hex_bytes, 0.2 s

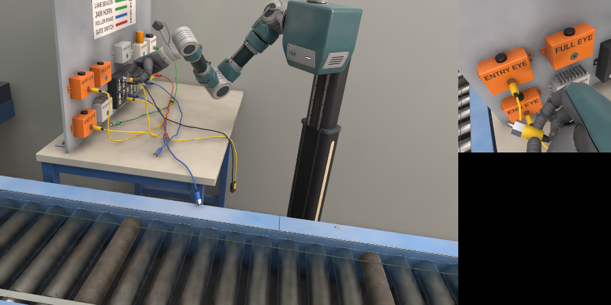R -284 397 1290, -41 70 -58, -72 14 68, 1, tips 17 36 106, 18 58 108, 7 45 63, -10 42 56, -22 42 51. Base. Camera 1486, 4 43 90, 100 -9 0

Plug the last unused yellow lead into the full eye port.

7B591D69977C85D9C9FFF800800800800800800800800800800800800800800800800800800
